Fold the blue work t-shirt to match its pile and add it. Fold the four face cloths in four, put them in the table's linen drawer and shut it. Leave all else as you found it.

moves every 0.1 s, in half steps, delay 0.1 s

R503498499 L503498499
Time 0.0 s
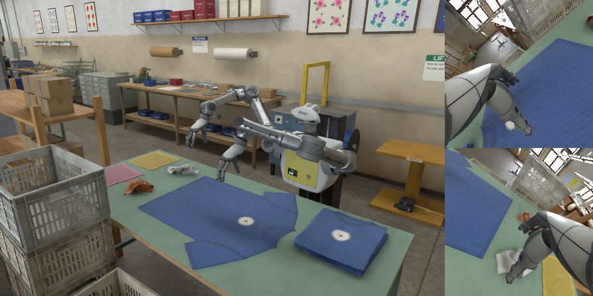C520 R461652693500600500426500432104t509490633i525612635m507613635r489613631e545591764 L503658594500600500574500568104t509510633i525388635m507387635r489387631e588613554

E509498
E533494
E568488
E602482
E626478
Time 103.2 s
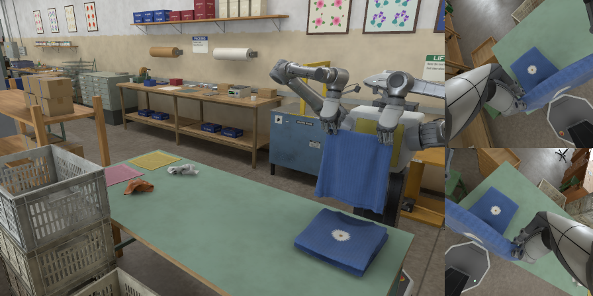C520 R619601575528590532439543433001t516535635i526551635m505554637r489549630e574545652 L658601540528590532560457567002t516466635i526447635m502447636r489449631e732561493

Rt504535485 L497498505t504465485 B494519507
Rt504535485 Lt504465485 B497510504
Rt504535485 Lt504464485
Rt504535485 Lt504464485
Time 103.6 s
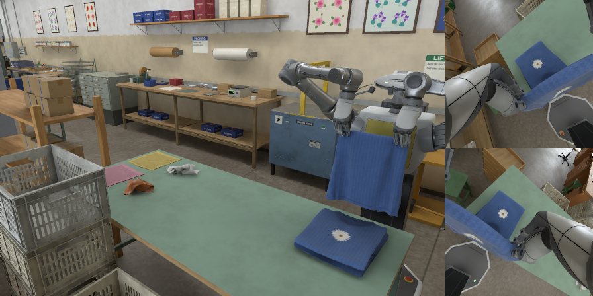C520 R629601570527590533441543432001t516535635i526551635m505554637r489549630e582545645 L669601535528590532559457569002t516466635i526447635m502447636r489449631e743561490

Rt504535485 Lt504464485
Rt504535485 Lt504465485
Rt504535485 Lt504465485
Rt504535485 Lt504464485
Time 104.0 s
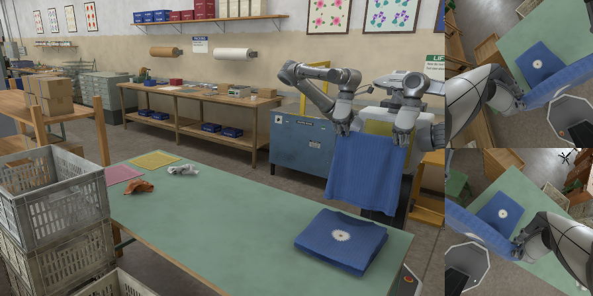C520 R628602570528590532441543432001t516535635i526551635m505554637r489549630e582545645 L667602536528590532559457569002t516466635i526447635m502447636r489449631e743561490

Rt504535485 Lt504464485
Rt504535485 Lt504464485
Rt504535485 Lt504465485
Rt504535485 Lt504465485
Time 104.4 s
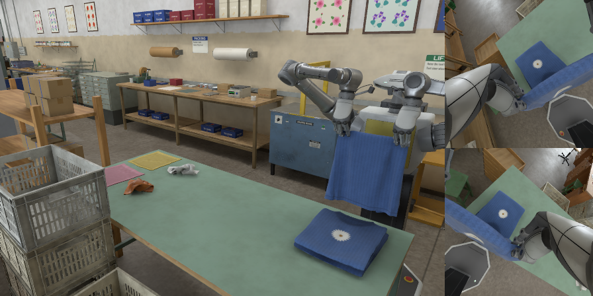C520 R628601570528590532441543432001t516535635i526551635m505554637r489549630e582545645 L668601536528590532559457569002t516466635i526447635m502447636r489449631e743561490

Rt504535485 Lt504464485
Rt504535485 Lt504464485
Rt504535485 Lt504465485
Rt504535485 Lt504465485
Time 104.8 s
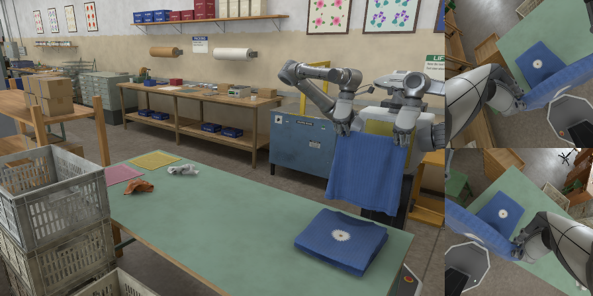C520 R628601570528590532441543432001t516535635i526551635m505554637r489549630e582545645 L668601536528590532559457569002t516466635i526447635m502447636r489449631e743561490

Rt504535485 Lt504464485
Rt504535485 Lt504464485
Rt504535485 Lt504464485
Rt504535485 Lt504465485
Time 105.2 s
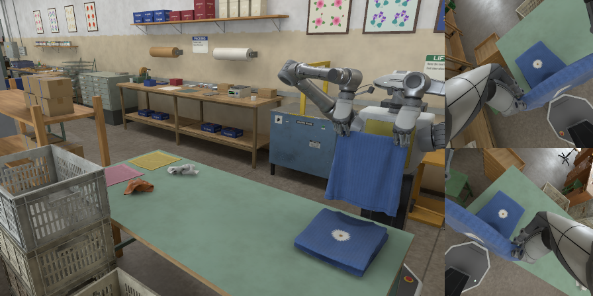C520 R628601570528590532441543432001t516535635i526551635m505554637r489549630e582545645 L668601536528590532559457569002t516466635i526447635m502447636r489449631e743561490

Rt504535485 Lt504465485
Rt504535485 Lt504464485
Rt504535485 Lt504464485
Rt504535485 Lt504465485
Rt504535485 Lt504465485
R500502503t504535485 L501502502t504464485
R500508503t504535485 L500506503t504464485
R498514504t504535485 L498514504t504465485
R497520505t504535485 L497520505t504465485
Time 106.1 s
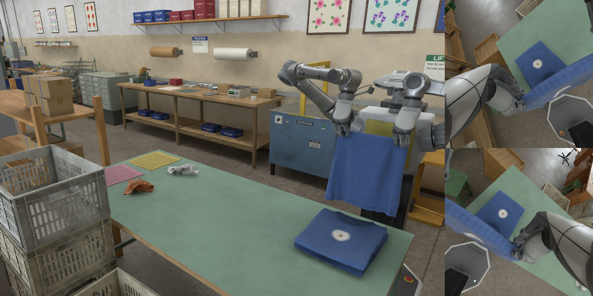C520 R628602570528590533441543432001t516535635i526551635m505554637r489549630e582545645 L668602536528590532559457569002t516466635i526447635m502447636r489449631e743562489

R495528507t504535485 L495528504500502500500t504464485
R495534507498502501500t504535485 L495534504t504464485
R495540504t504535485 L496540501t504465485
R496544501t504535485 L496544498500500503500t504465485
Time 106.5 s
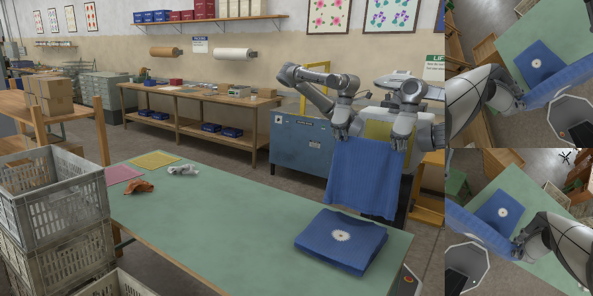C520 R627608571528591532440542432001t516535635i526551635m505554637r489549630e580548645 L667608536529590532559457568002t516466635i526447635m502447636r489449631e741564488

R495546497t504535485e491514489 L495546497t504464485
R493544492t504535485e491512487 L495544494t504464485
R492534488t504535485e493512485 L491536489t504465485
R486526483t504535485e491514484 L486526483t504465485
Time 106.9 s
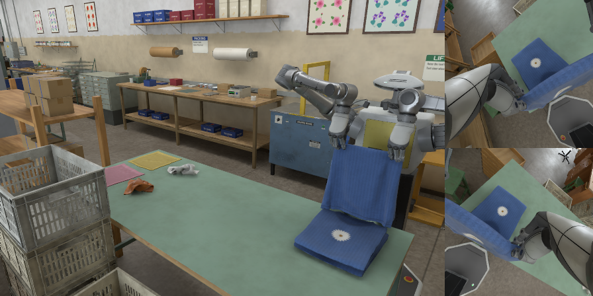C520 R626616570528591532440542432001t516535635i526551635m505554637r489549630e579550643 L665616536528591532560458568002t516466635i526447635m502447636r489449631e740569486

R479518476t504535485e493514482 L479520476t504465485
R474514470t504535485e493514480 L474514470t504464485
R470514465t504535485e492516478 L470514465t504464485
R469514464t504535485e493516477 L470514462t504465485
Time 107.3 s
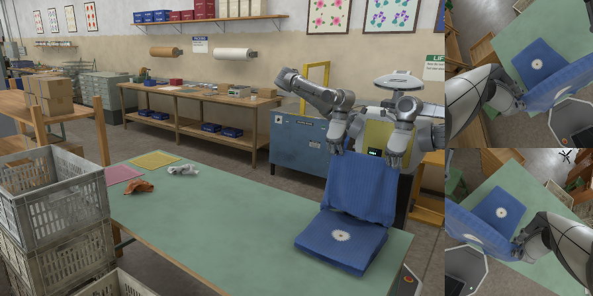C520 R622622566528591532440542432001t516535635i526551635m505554637r489549630e577553640 L662622531528591532560458568002t516466635i526447635m502447636r489449631e738574484

R471516467t504535485e493516477 L471516467t504465485
R474518470t504535485e493518477 L474518470t504465485
R475520471t504535485e493518477 L475520471t504464485
R475522471t504535485e493518477 L476522473t504464485
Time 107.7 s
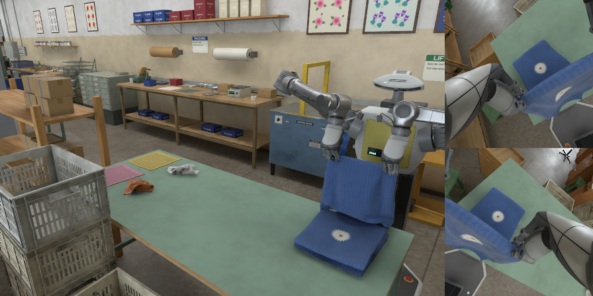C520 R615626558528591532440542432001t516535635i526551635m505554637r489549630e576556636 L654626523528590532560457568002t516466635i526447635m502447636r489449631e736578483

R476524473t504535485e493518477 L476524473t504465485
R476524473t504535485e494518478 L476526473t504465485
R476526476t504535485e494520478 L476526473t504465485
R478526474t504535485e495520476 L478526474t504464485
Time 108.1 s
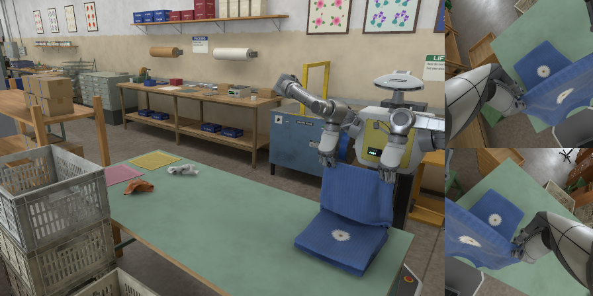C520 R610631551528591532440542432001t516535635i526551635m505554637r489549630e575559631 L649631517528591532560457568002t516466635i526447635m502447636r489449631e733582482

R478528474t504535485e495522476 L478528474t504464485
R478528474t504535485e495522476 L478528474t504465485
R478528474t504535485e495522476 L478528474t504465485
R478528474t504535485e495522476 L479528476t504465485
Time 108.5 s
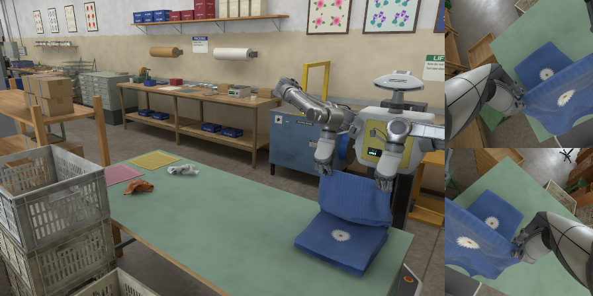C520 R605637546528591532440542432001t516535635i526551635m505554637r489548630e574563627 L644637511528591532560457568002t516466635i526447635m502447636r489449631e730586481

R479528476t504535485e496524477 L479528476t504464485
R479528476t504535485e497524476 L479528476t504464485
R479528476t504535485e497524476 L479530476t504465485
R479530476499500498500t504535485e496528474 L479530476500500500500t504465485
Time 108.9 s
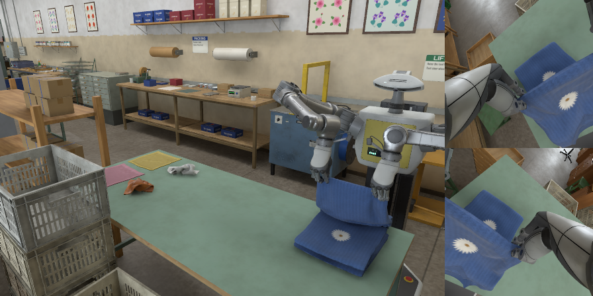C520 R600642541528591532440542432001t516535635i526551635m505554637r489548630e573567623 L640642506528591532560458568002t516466635i526447635m502447636r489449631e727590481

R479530476t504535485e498528473 L479528476t504465485
R479530476500500500500t504535485 L479530476t504464485
R479530476500500500500t504535485 L479530476500498500500t504464485
R480532477t504535485 L480530477t504465485
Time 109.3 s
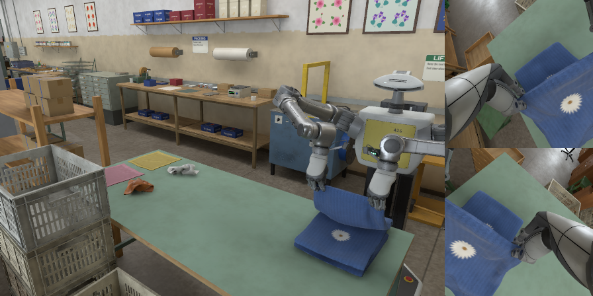C520 R595650535528590532440543432001t516535635i526551635m505554637r489548630e573571618 L634650500528590532560457568002t516466635i526447635m502447636r489449631e724595481

R480532477502500499500t504535485 L480532477502500499500t504465485
R480532477t504535485 L480532477t504464485
R480530477t504535485 L482532476t504464485
R480532477500500500500t504535485 L480532477500500500500t504464485
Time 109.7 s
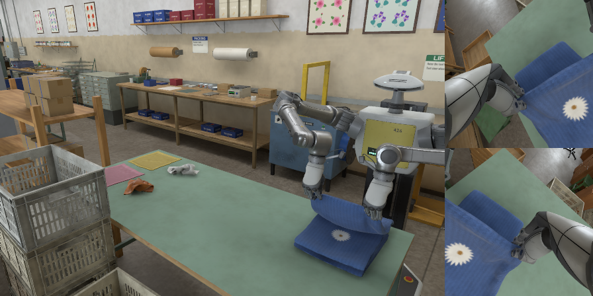C520 R590657530529590534441545433001t516535635i526551635m505554637r489548630e573577613 L630657495529589534559455567002t516466635i526447635m502447636r489449631e720599481

R480532477t504535485 L480532477t504465485
R480534477500500500500t504535485 L480532477t504465485
R482532479t504535485 L482532479500498500500t504464485
R482532479500500500500t504535485 L482532479502500499500t504464485
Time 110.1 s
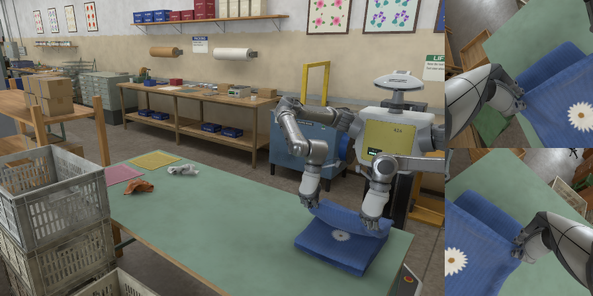C520 R586664525530589534441545433001t516535635i526551635m505554637r489548630e573583608 L626664490530589534559455567002t516466635i526447635m502447636r489449631e716604482

R482532479t504535485 L482532479t504464485
R482534479502500499500t504535485 L482534479t504465485
R482534479t504535485 L482534479t504465485
R482532479t504535485 L482534479500498500500t504464485
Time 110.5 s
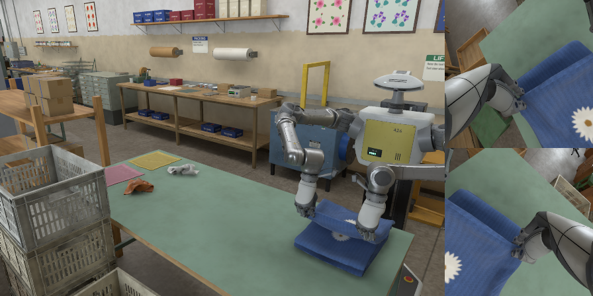C520 R582671520530589535441546433001t516535635i526551635m505554637r489548630e574590603 L622671485531589535559453566002t516466635i526447635m502447636r489449631e712608483

R483534480t504535485 L483534480t504464485e468520512
R483534480t504535485 L483536480t504464485e471516512
R484536482t504535485e513536473 L484536482t504464485e474522512
R486536483499500498500t504535485 L486536483t504464485
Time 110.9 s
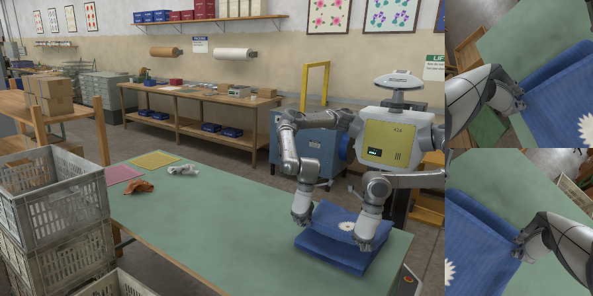C520 R578677516531588536442547434001t516535635i526551635m505554637r489548630e576596599 L618677481531588536558453566002t516466635i526447635m502447636r489449631e707612485

R487532485t504535485 L487532485t504464485
R491536489t504535485 L490532488t504464485
R492526491t504535485 L492526491t504464485
R495520494t504535485 L495520494t504464485
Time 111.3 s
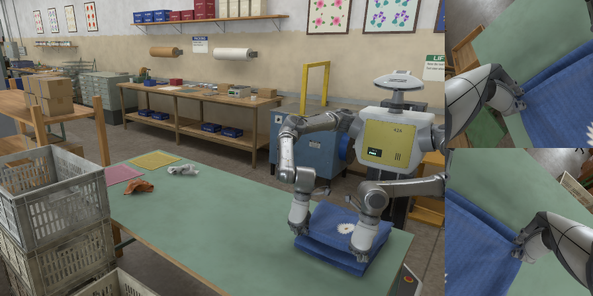C520 R575686512531588535442547434001t516535635i526551635m505554637r489548630e578602595 L614686477531588536558453566002t516466635i526447635m502447636r489449631e703616487

R496510495t504535485 L497512497t504464485
R499506498t504535485 L499506498t504464485
R500504500t504535485 Lt504464485
Rt504535485 Lt504464485
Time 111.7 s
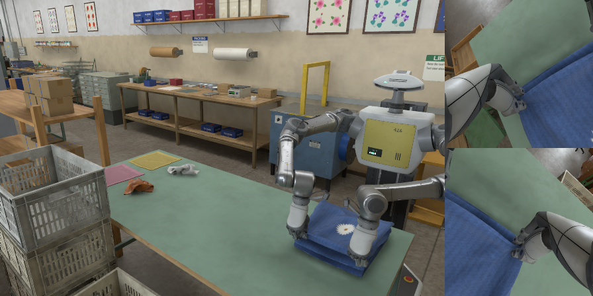C520 R574688511531588535442547434001t516535635i527552635m505554637r489548630e579605593 L613689476531588535558453567003t516466635i526447635m502447636r489449631e701618488

Rt504535485 L501502502t504464485
Rt504535485 Lt504464485
Rt504535485 Lt504464485
Rt504535485 Lt504464485
Rt504535485 Lt504464485
Rt504535485 Lt504464485
Rt504535485 Lt504464485
Rt504535485 Lt504464485
Rt504535485 Lt504464485
Rt504535485 Lt504464485
Rt504535485 Lt504464485
Rt504535485 Lt504464485
Rt504535485 Lt504464485
Rt504535485 Lt504464485
Rt504535485 Lt504464485
Rt504535485 Lt504464485
Rt504535485 Lt504464485
Rt504535485 Lt504464485
Rt504535485 Lt504464485
Rt504535485 Lt504464485
Rt504535485 Lt504464485
Rt504535485 Lt504464485
Rt504535485 Lt504464485
Rt504535485 Lt504464485
Rt504535485 Lt504464485
Rt504535485 Lt504464485
Rt504535485 Lt504464485
Rt504535485 Lt504464485
Rt504535485 Lt504464485
Rt504535485 Lt504464485
Rt504535485 Lt504464485
Rt504535485 Lt504464485
Rt504535485 Lt504464485
Rt504535485 Lt504464485
Rt504535485 Lt504464485
Rt504535485 Lt504464485
Rt504535485 Lt504464485
Rt504535485 Lt504464485
Rt504535485 Lt504464485
Rt504535485 Lt504464485
Rt504535485 Lt504464485
Rt504535485 Lt504464485
Rt504535485 Lt504464485
Rt504535485 Lt504464485
Rt504535485 Lt504464485
Rt504535485 Lt504464485
Rt504535485 Lt504464485
Rt504535485 Lt504464485
Rt504535485 Lt504464485
Rt504535485 Lt504464485
Rt504535485 Lt504464485
Rt504535485 Lt504464485
Rt504531488i494487494m501491495r500502500 L501502502500500500500t504468487i495515493m503509494r500497501
R500500500t501513495i498503500m502507499r499511501 L500500500t501486495i499498499m504496498r500485503
R497498497t498493499i501523502m501519499r499528502 L496496498t499506499i500480501m504479500r499472502
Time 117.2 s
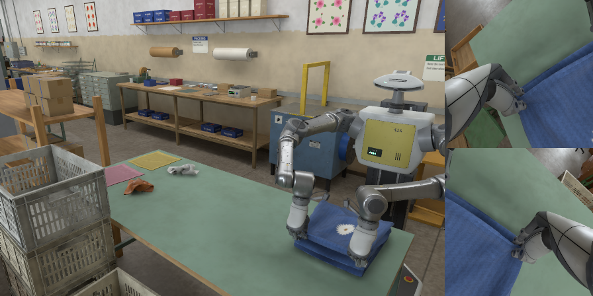C520 R574689511531588535442547434002t516535635i526552635m505554637r489549630e579606593 L613689476531588535558453566003t516466635i526447635m502446636r489449631e701619489

R496494493t497484500i500525501m500522500r500529501 L493492495t498515500i500475500m501474501r500478500
R495490491500500503500t497480501i500521500m500518500 L492490494t497518500i499476499m501479499
R495490491t498488500i500518498m499513499r500509499 L493492492t498511500i499481498m501485498r501493498
R493490492t500497500i499511498m500510498 L492488491498500501500t500503500i499495500m501497499
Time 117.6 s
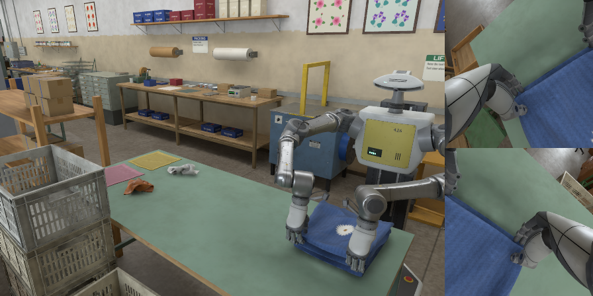C520 R573688509531588535442547433036t514523634i525575636m507576636r489579632e580606592 L612688475531588536558453566040t514477634i525422636m506421636r488423633e700618489

R495488494498500501500i500503500m500503500r500501500 L493486492i500501500m500501500
R495486494497500503500i500498501m500499501 L493486492497500503500t500499500i500503501
R493486492497500503500 L493488492495500504500t500499500
R495488494497500503500i500498500 L495490494
